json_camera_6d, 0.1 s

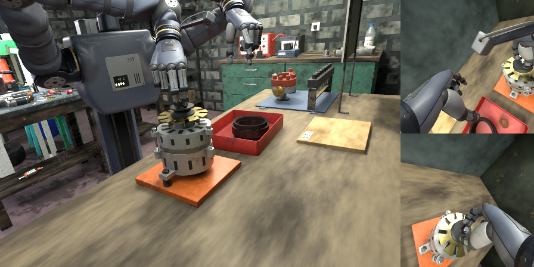R -45 -80 586, 10 92 37, 4 37 -93, 27, tips 15 26 125, 24 67 126, 7 68 125, -10 40 66, -22 39 59. L 107 -199 677, 2 95 30, -45 -26 86, 50, tips 15 -1 125, 15 -90 126, 6 -43 74, -10 -40 66, -21 -39 60. Camera 345, -9 -92 -37
{"right": {"position": [-0.045, -0.080, 0.586], "rotation": [0.995, -0.104, 0.004, 0.042, 0.370, -0.928], "gripper": 0.027, "thumb": [0.015, 0.026, 0.125], "index": [0.024, 0.067, 0.126], "middle": [0.007, 0.068, 0.125], "ring": [-0.010, 0.040, 0.066], "little": [-0.022, 0.039, 0.059]}, "left": {"position": [0.107, -0.199, 0.677], "rotation": [-0.895, 0.150, -0.421, -0.446, -0.260, 0.856], "gripper": 0.050, "thumb": [0.015, -0.001, 0.125], "index": [0.015, -0.090, 0.126], "middle": [0.006, -0.043, 0.074], "ring": [-0.010, -0.040, 0.066], "little": [-0.021, -0.039, 0.060]}}

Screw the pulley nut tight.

{"right": {"position": [-0.045, -0.079, 0.585], "rotation": [0.929, -0.216, 0.301, 0.358, 0.317, -0.878], "gripper": 0.027, "thumb": [0.015, 0.026, 0.125], "index": [0.024, 0.068, 0.126], "middle": [0.007, 0.068, 0.125], "ring": [-0.010, 0.040, 0.066], "little": [-0.021, 0.039, 0.059]}, "left": {"position": [0.094, -0.190, 0.673], "rotation": [-0.867, 0.064, -0.494, -0.495, -0.227, 0.839], "gripper": 0.047, "thumb": [0.015, -0.004, 0.125], "index": [0.015, -0.089, 0.125], "middle": [0.006, -0.043, 0.075], "ring": [-0.010, -0.040, 0.066], "little": [-0.021, -0.039, 0.059]}}
